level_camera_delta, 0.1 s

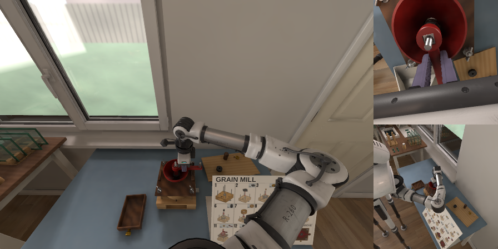R -12 510 362, -2 100 0, 0 0 100, 17. Base. Camera 725, 0 60 80, 100 0 0

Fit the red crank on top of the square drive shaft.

R500501500500500500515 B500500500
